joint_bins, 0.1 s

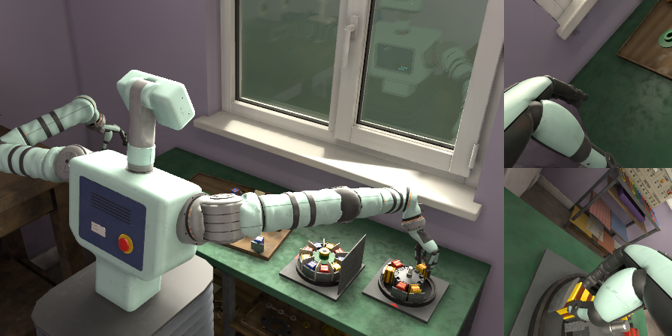R joints 85 58 -104 35 114 -97 138, 570 -583 825, -5 0 -100, -35 -94 2, 8, tips 13 24 104, 13 53 105, 6 37 53. L joints -33 75 56 128 104 -83 43, 357 457 970, 0 0 -100, -100 0 0, 81, tips 13 10 103, 18 -89 104, 3 -90 105. Torso joints 190. Base. Camera -659 -840 1782, 71 50 -49, 58 -81 1

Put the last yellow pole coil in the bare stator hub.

127 127 128 126 128 129 127 0 128 128 128 128 128 128 128 128 128 128 128 128 128 128 128 128 255 128 128 128 128 128 128 128 128 128 128 128 128 128
